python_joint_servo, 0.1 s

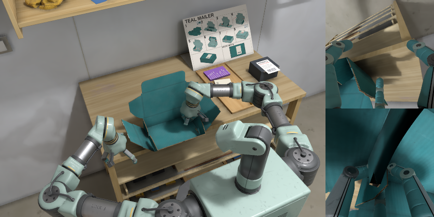R joints 87 26 -90 88 -135 97 133, 600 -108 17, 26 3 -96, 15 99 7, 0, tips 0 -7 144, 4 7 145, -6 5 145. L joints 81 56 -72 111 -125 104 114, 494 250 70, 17 -21 -96, -2 98 -21, 111, tips 0 63 147, 55 -32 147, -55 -32 147. Torso joints 307. Base. Camera -318 356 1061, 69 -26 -68, -39 -92 -5
right.servo_j([1.515, 0.451, -1.563, 1.543, -2.358, 1.687, 2.329])
right.gripper.move(0.000)
right.move_thumb(0.000, -0.007, 0.144)
right.move_index(0.004, 0.007, 0.145)
right.move_middle(-0.006, 0.005, 0.145)
left.servo_j([1.413, 0.969, -1.260, 1.940, -2.182, 1.812, 1.998])
left.gripper.move(0.111)
left.move_thumb(0.000, 0.063, 0.147)
left.move_index(0.055, -0.032, 0.147)
left.move_middle(-0.055, -0.032, 0.147)
torso.move(0.307)
base.move(0.000, 0.000, 0.000)

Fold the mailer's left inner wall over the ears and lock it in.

right.servo_j([1.498, 0.446, -1.567, 1.521, -2.350, 1.676, 2.314])
right.gripper.move(0.019)
right.move_thumb(0.000, 0.011, 0.134)
right.move_index(-0.017, -0.010, 0.126)
right.move_middle(0.019, -0.012, 0.126)
left.servo_j([1.384, 0.910, -1.269, 1.959, -2.225, 1.798, 2.073])
left.gripper.move(0.102)
left.move_thumb(0.000, 0.064, 0.147)
left.move_index(0.053, -0.031, 0.147)
left.move_middle(-0.053, -0.031, 0.147)
